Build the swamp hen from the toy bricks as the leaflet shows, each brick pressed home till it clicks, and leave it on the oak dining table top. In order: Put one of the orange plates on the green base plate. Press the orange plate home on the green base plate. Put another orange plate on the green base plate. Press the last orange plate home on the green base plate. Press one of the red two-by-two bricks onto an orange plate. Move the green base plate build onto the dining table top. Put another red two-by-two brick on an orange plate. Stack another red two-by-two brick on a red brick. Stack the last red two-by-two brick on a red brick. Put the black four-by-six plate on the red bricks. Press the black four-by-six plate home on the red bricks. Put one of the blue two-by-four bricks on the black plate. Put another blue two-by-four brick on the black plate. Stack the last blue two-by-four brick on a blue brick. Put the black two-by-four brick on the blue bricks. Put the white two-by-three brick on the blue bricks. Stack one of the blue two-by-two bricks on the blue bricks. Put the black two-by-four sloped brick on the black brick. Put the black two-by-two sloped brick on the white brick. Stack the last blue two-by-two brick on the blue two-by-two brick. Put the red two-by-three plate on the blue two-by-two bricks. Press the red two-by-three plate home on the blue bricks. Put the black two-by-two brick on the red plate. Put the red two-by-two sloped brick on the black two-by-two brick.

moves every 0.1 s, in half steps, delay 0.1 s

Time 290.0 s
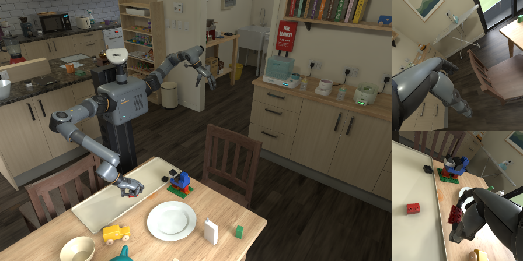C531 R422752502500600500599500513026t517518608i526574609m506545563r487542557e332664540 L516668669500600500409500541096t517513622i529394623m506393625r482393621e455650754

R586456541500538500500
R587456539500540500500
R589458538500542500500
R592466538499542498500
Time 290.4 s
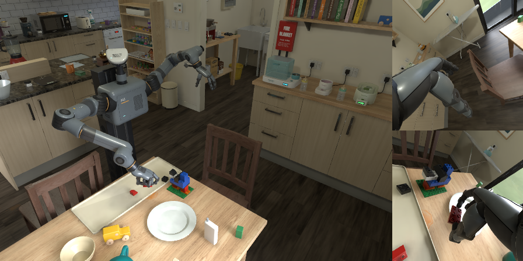C531 R441742511499600500599501485026t517518608i526574609m506545563r487542557e337660539 L516668669500600500409500541096t517513622i529394623m506393625r482393621e455649754

R593474540499540498500
R596480540499540498500
R594486539499540498500
R596492540500540497500e592518499
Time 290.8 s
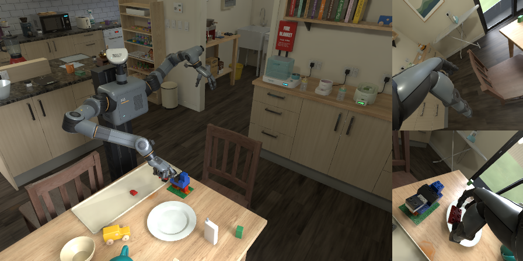C531 R461737519499600500590500457026t517518608i526574609m506545563r487542557e350662536 L516668669500600500409500541096t517513622i529394623m506393625r482393621e455649754

R594498541502540499500e602516507
R586502538500540500500e597518513
R572504531499534498500e588520518
R545514520499520498500e560516516
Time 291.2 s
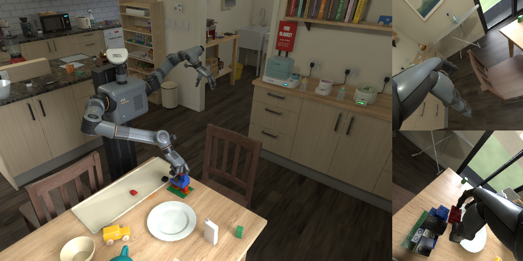C531 R481737528500600500574500432026t517518608i526574609m506545563r487542557e371666537 L516668669500600500409500541096t517513622i529394623m506393625r482393621e455650754

R520520509
R505516503
hold
R500500500500500500500
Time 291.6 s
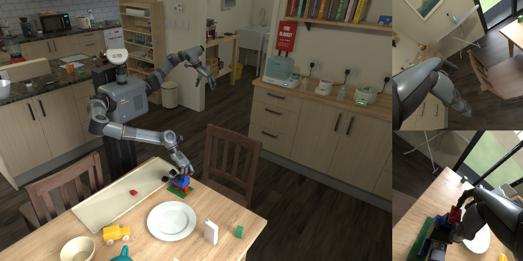C531 R486740530500600500570500428026t517518608i526574609m506545563r487542557e379669540 L516668669500600500409500541096t517513622i529394623m506393625r482393621e455650754

R500500500
hold
R500504500
R501510502
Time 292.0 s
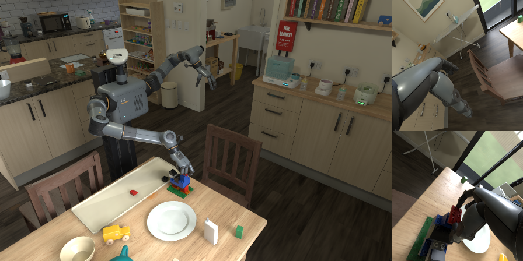C531 R486740530500600500570500428026t517518608i526574609m506545563r487542557e379669540 L516668669500600500409500541096t517513622i529394623m506393625r482393621e455650754

R501512502
R500508500
R500504500
hold
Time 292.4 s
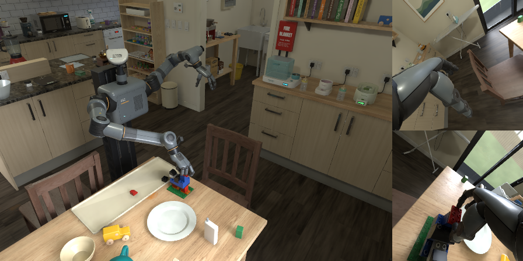C531 R486742530500600500570500428026t516518608i526574609m506545563r487542557e380670540 L516668669500600500409500541096t517513622i529394623m506393625r482393621e455650754

hold
R499502498500498500500
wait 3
R499502498
R499504498
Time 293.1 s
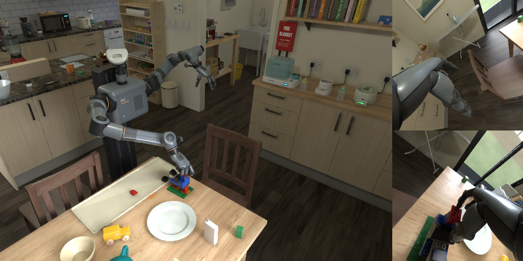C531 R486742530500600500570500429026t517518608i526574609m506545563r487542557e380670540 L516668669500600500409500541096t517513622i529394623m506393625r482393621e455650754

R499506498
R499508498
R499512498
R500516497
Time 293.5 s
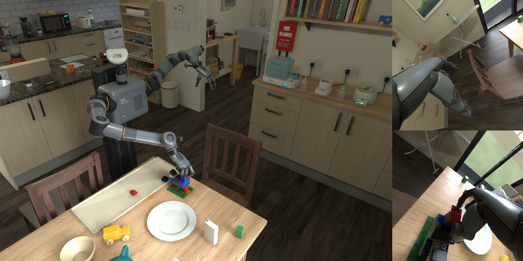C531 R486742530500600500570499429026t517518608i526574609m506545563r487542557e380670540 L516668669500600500409500541096t517513622i529394623m506393625r482393621e455650754

R500516497
R500516497
hold
hold
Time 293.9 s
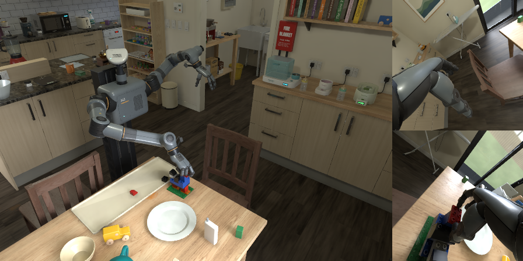C531 R486742530501600500570499429026t517517608i526574609m506545563r487542557e380671540 L516668669500600500409500541096t517513622i529394623m506393625r482393621e455650754

R499506498t502508498i499492498r500501500
R499500498t502506499i500494499
R499498498t501502500i500498500r500501500
Rt500499500i500501500r500499500
R500498500t499498500
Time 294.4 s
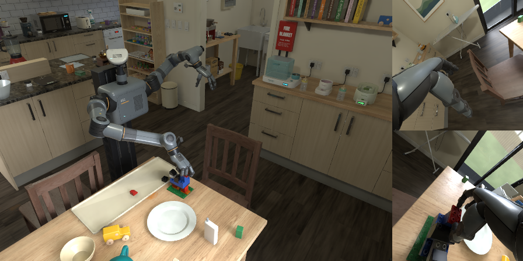C531 R486742530500600500570500429026t517517608i526574609m506545563r486543557e379671539 L516668669500600500409500541096t517513622i529394623m506393625r482393621e455650754

Rt499497500i500502500
Rt499497501i500503500
Rt500498501i500503501m500499505r500499504
Rm500498507r500498506
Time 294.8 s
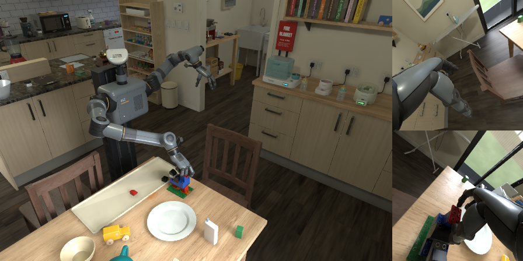C531 R486742530500600500570500429030t516515608i527576609m506545563r487542557e379671540 L516668669500600500409500541096t517513622i529394623m506393625r482393621e455650754

Rt501500500m500498507r500498506
Rm500500506r500500506
R500498500m500501505
R500486500r500500503
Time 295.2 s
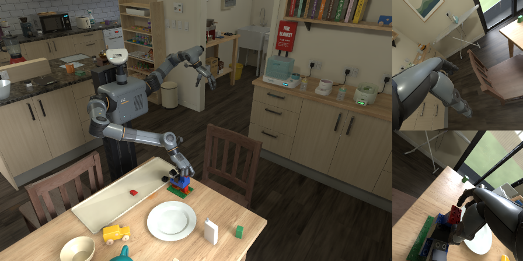C531 R486742530500600500570500429030t517514609i527578610m506543571r487540563e379671540 L516668669500600500409500541096t517513622i529394623m506393625r482393621e455650754

R500474500t500503499i500498499r500500502
R498478501t500508499i499492499
Rt500511499i499489499
R497500503t500511500i499488500
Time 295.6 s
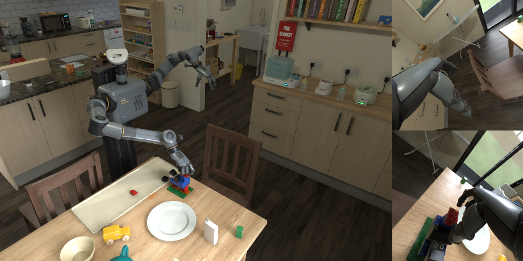C531 R486738530500600500570500429027t517517608i527576609m506544575r487540567e379669539 L516668669500600500409500541096t517513622i529394623m506393625r482393621e455650754

Rt500508500i499490500
R498502504t500505500i499495500
Rt500504500i500496500
R497500503t500495499i500498499
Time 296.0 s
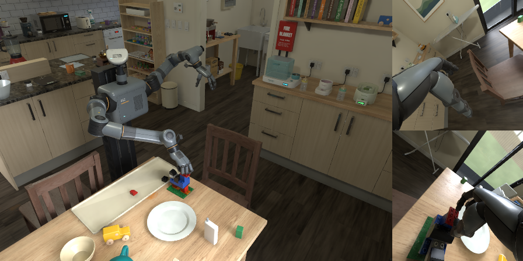C531 R485738530500600500570500429009t517528608i525563609m506544575r487540567e379669539 L516668669500600500409500541096t517513622i529394623m506393625r482393621e455650754

Rt500497499i499495498m500500499r500500498
R498500501t500501500i500499500m500500501r500500499
R500500503500502500500t500503501i500501501r500500501
R498500504t500504500i500502501m500500501r500500501
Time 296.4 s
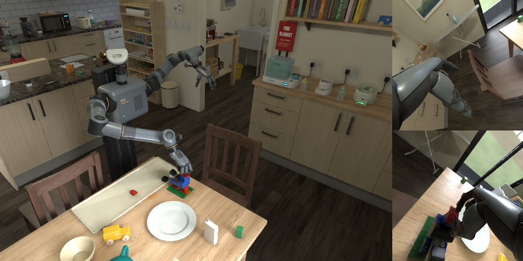C531 R485738531500600500570500429009t517527607i525559608m506544574r487540566e378669539 L516668669500600500409500541096t517513622i529394623m506393625r482393621e455650754

R498502504t500500499i500499500
R498508501t501503498i500496498m500500498r500500498
R499518498t500500499i500499500m500500499r500500499
R499524498t500503499i500498499m500500499
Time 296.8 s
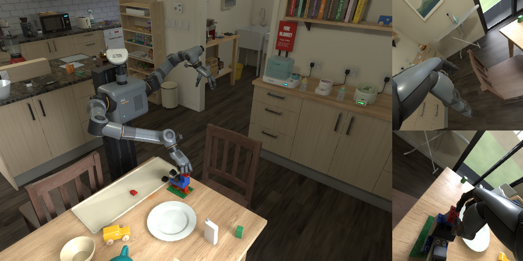C531 R485739531500600500570500428006t517530607i525559608m506544575r487540566e378669539 L516668669500600500409500541096t517513622i529394623m506393625r482393621e455650754

R500526500t499501501i500503501m500500501r500500501
R500530503t500501501e507508502
R498536501501500502500i500504503
R500536500t500500503i500505504
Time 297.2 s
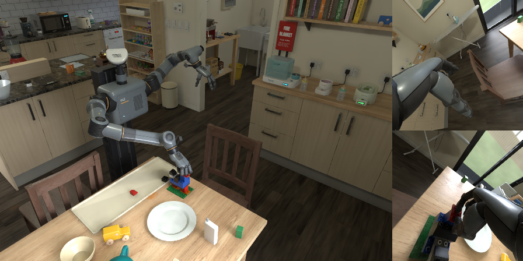C531 R485742531501600499570498428003t517532605i525558606m506544575r487540566e379671539 L515668669500600500409501541096t517513622i529394623m506393625r482393621e455650754

R500534500t500499503i500503503
R499518498t501501502i500500502m500500498r500500499
R499500498t501503501i500498501m500500497r500500497
R499488498t501504500i500497500
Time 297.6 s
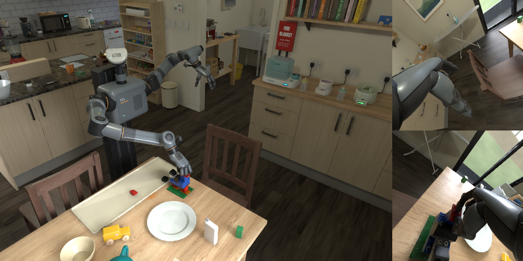C531 R485742531502600500570499428002t517533605i525559606m506544575r487540566e379671539 L515668670500600500409501541096t517513622i529394623m506393625r482393621e455650754

R500476500i500498500m500500497r500500497
R498460501t499497502i500504502m500500502r500500503
R498454501m500500503
R498460501r500500503
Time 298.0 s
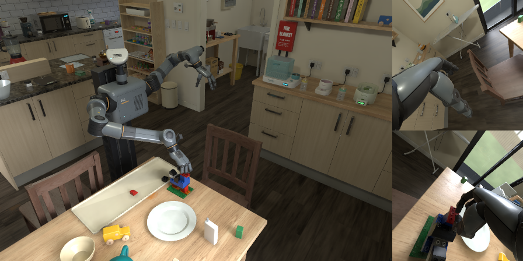C531 R485737531500600500570500428000t518536606i525557607m506544572r487540564e378668539 L516668669500600500409500541096t517513622i529394623m506393625r482393621e455650754

R500478500t500498500
hold
R500500500
Rt500499501i500502502m500500501
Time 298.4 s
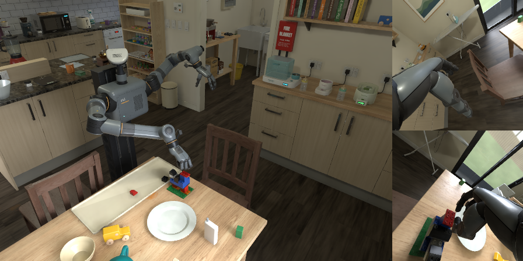C531 R485732531500600500570500428004t517532607i525561609m506544575r487540567e377666539 L516668669500600500409500541096t517513622i529394623m506393625r482393621e455650754

Rt500493508i501511510m500501510
Rt499477515i502527516m500511531
Rt500465514i503538512m500540546
Rt500466508i503532504m500559538
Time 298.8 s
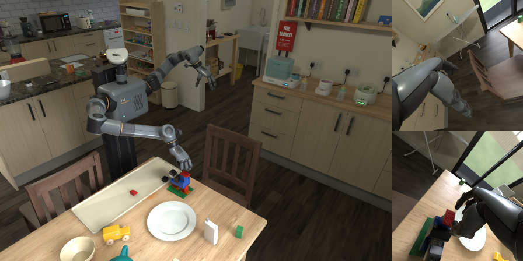C531 R485732531500600500570500428029t517519619i527580623m506547595r487540567e377666539 L516668669500600500409500541096t517513622i529394623m506393625r482393621e455650754

Rt501477501i502517499m500553519
Rm500528503
Rt500495498i500502499m500511499
Rt500497499i500502500
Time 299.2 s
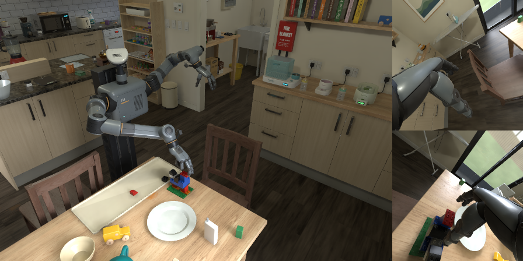C531 R485732531500600500570500428096t517490623i529604624m506604625r487540567e377666539 L516668669500600500409500541096t517513622i529394623m506393625r482393621e455650754

Rt500505501i500497501m500498500
R489500506500510500500t500512501i499490501m500491500
R479500515500522500500t500517501i499485501m500487500
R463500528500538500500t500514500i499488500m500488500
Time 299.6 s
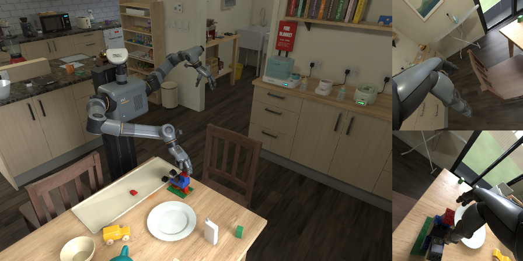C531 R483732532500600500566500425087t517496623i528598625m506601624r487540567e377666539 L516668669500600500409500541096t517513622i529394623m506393625r482393621e455650754

R450500536500552500500t500513500i499489500m500488500
R438500544500562500500t500513500i499488500m500488500
R435500546500566500500t500507500i499488500m500488500e511496504
R437502547500568503500t500505500i500496500m500489500e522496508
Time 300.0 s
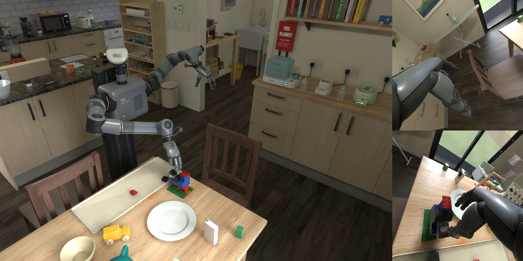C531 R472732541501600500531500405055t517513623i527582625m506586624r487540567e376666539 L516668669500600500409500541096t517513622i529394623m506393625r482393621e455650754

R440508544500570503500t500503500i500496500m500495500e529506510
R448518541500568503500t500499500i500499500m500499500e528516508
R453528537501564502500t500510499i499493499m500496499r500500499e529516510
R454554533501550502500t500501500i500499500m500498500r500500501e527508511
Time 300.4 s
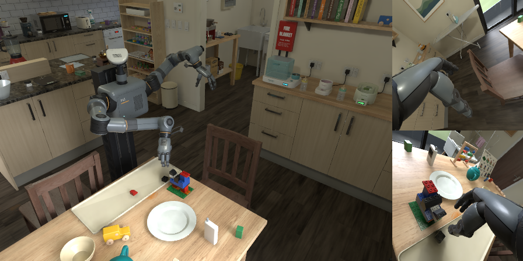C531 R460734550501600500482500402047t517515623i526578625m506579624r487540567e381667540 L516668669500600500409500541096t517513622i529394623m506393625r482393621e455650754

R457580530500530503500t500509499i500495499m500495499r500500499e519518507
R468592524501518502500t500497500i500502500m500500501r500500501
R482590515501514502500
R489572509500510500500
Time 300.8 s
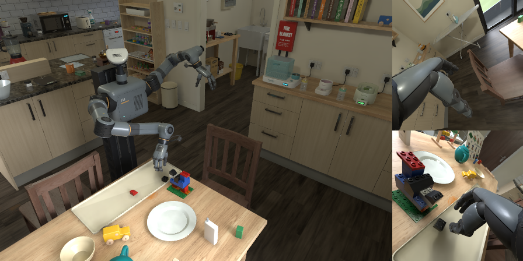C531 R452751556500600500460500408038t517520623i526575624m506575624r487540567e385672542 L516668669500600500409500541096t517513622i529394623m506393625r482393621e455650754

R494548505500506500500t500498501m500501500
R497524503
R498508501
hold
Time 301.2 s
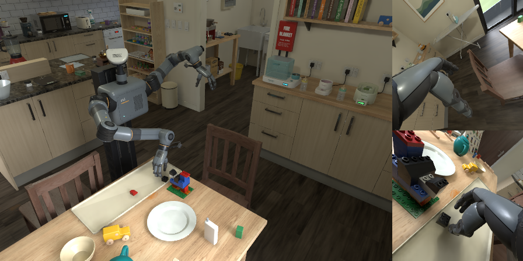C531 R451760557500600500456500410043t517517624i526576624m506576625r487540567e387679543 L516668669500600500409500541096t517513622i529394623m506393625r482393621e455650754

hold
R513514497
R526526497
R520532499
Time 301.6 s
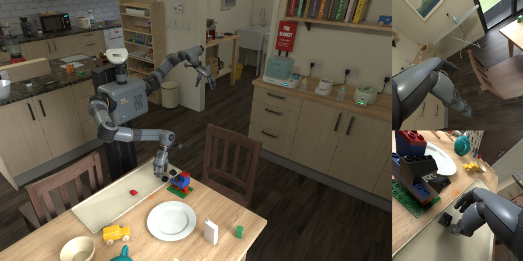C531 R453763556500600500457500410043t517517624i526576624m506577625r487540567e389681544 L516668669500600500409500541096t517513622i529394623m506393625r482393621e455650754

R507532499e512512508
R500528500
R500520500t500504500i500498501m500497500
R500516500t500506500i500496501m500495500
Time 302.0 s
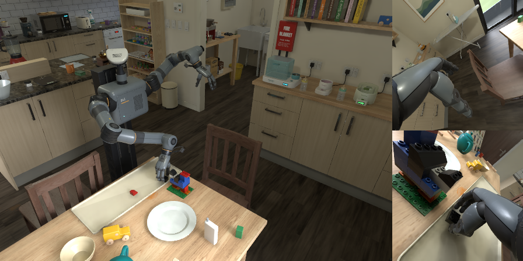C531 R454769556500600500457500410043t517517624i526576624m506577625r487540567e391683545 L516668669500600500409500541096t517513622i529394623m506393625r482393621e455650754

R500510500t500506500i500495500m500495500
R500506500t500505500i499494500m500495500
Rt500505500i499493500m500495500
Rt500505500m500495500
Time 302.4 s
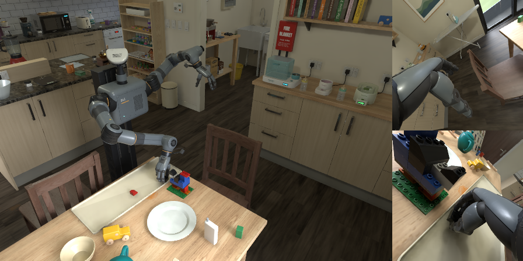C531 R455771556500600500457500410031t517524624i526571625m506571625r487540567e391685546 L516668669500600500409500541096t517513622i529394623m506393625r482393621e455650754

Rt500501500i500498500m500499500
Rt501516496i499492498m500494498r500500498
Rt503530489i499485495m500487494r500500497
R500496500t505540483i498480493m500482492
R500490500t505538483m500482492r500500497
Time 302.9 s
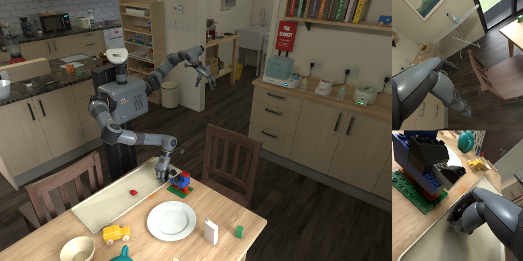C531 R454771556500600500457500410027t517526624i525568625m506569625r487540566e391685546 L516668669500600500409500541096t517513622i529394623m506393625r482393621e455650754

R500480500t505538483i498478492m500480492r500500497
R497472500r500500497
R499464498r500500497
R500462500
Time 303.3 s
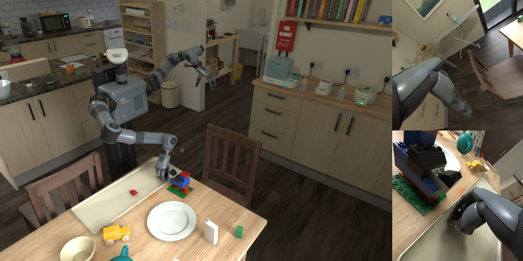C531 R454767556500600500457500410025t516527623i525568625m506568624r487540562e390683545 L516668669500600500409500541096t517513622i529394623m506393625r482393621e455650754

R500474500r500500497
hold
hold
Rr500501498
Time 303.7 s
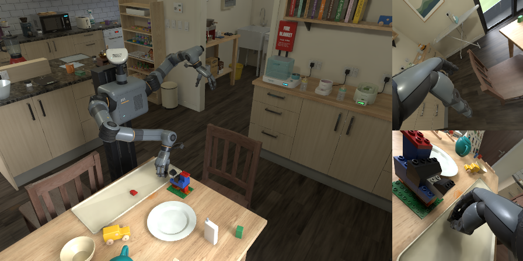C531 R454762556500600500457500410025t516527623i525568625m506568625r487540559e389680544 L516668669500600500409500541096t517513622i529394623m506393625r482393621e455650754

R500498500
R500482500e497482497
R500460500t506538483r500502499
R502434499
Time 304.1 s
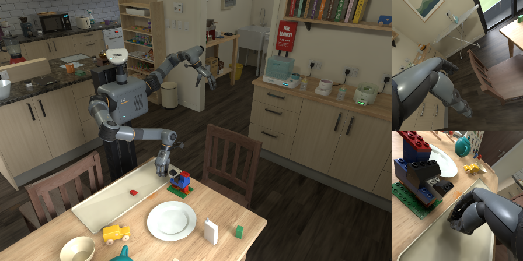C531 R454759556500600500457500410025t516527623i525568625m506568625r487541557e389679544 L516668669500600500409500541096t517513622i529394623m506393625r482393621e455650754

R503414497
R512404490e497436500
R525404480500502500500e509412511
R549422465500508500500e526428522
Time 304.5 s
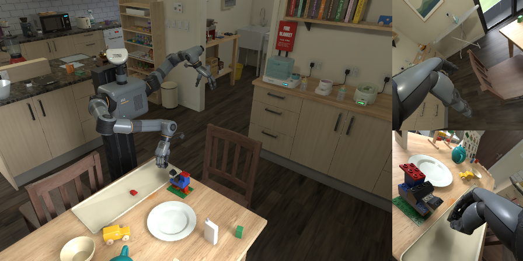C531 R456740554500600500456500410025t516527623i525568625m506568624r486543556e387669543 L516668669500600500409500541096t517513622i529394623m506393625r482393621e455650754

R569448448501514502500e541470528
R581474438501516502500e558500535
R584492433500516500500
R580500436499516498500
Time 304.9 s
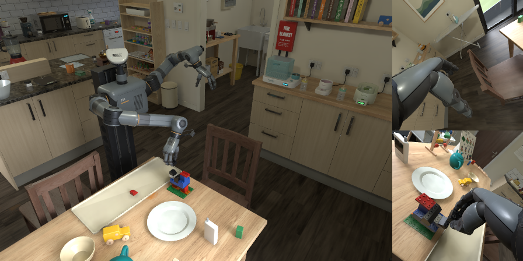C531 R471730543500600501448500415025t517527623i525568625m506568624r486543556e396660549 L516668669500600500409500541096t517513622i529394623m506393625r482393621e455650754

R570506447499514498500
R546516465499508498500
R523524481
R508518491
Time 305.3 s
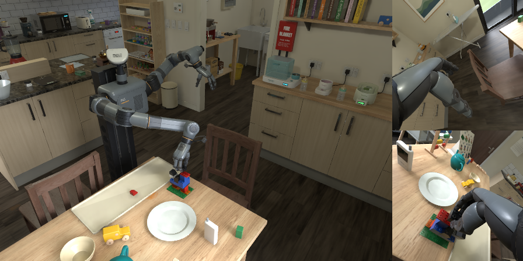C531 R484732533500600501441501420025t517527623i525568625m506568624r486543556e409667559 L516668669500600500409500541096t517513622i529394623m506393625r482393621e455650754

R500508497
hold
hold
R503504500
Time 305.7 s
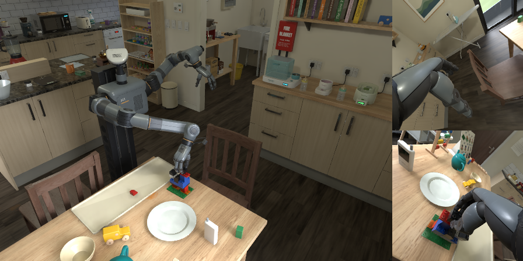C531 R484734532500600500441500419025t517527623i525568625m506568624r486543556e410669560 L516668669500600500409500541096t517513622i529394623m506393625r482393621e455650754

R504508502500502500500
R504510502
R501508502
R500504500
